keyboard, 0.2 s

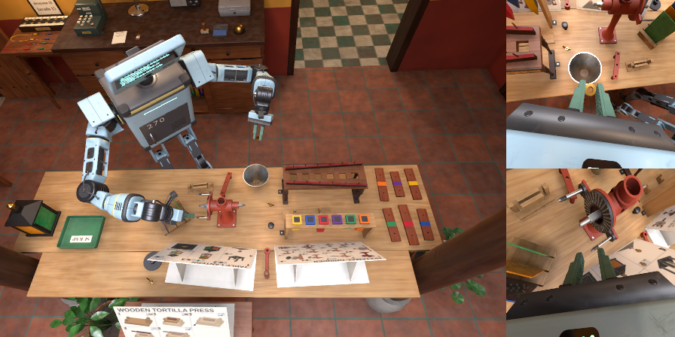R -355 1244 508, 49 83 25, 85 -39 -36, 27. L -38 1162 876, -18 82 -55, -95 0 31, 19. Base. Camera 1454, -4 86 51, 100 5 0

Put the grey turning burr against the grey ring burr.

R> a26 f7 s15 i3 e12 l1 z7 L> x19
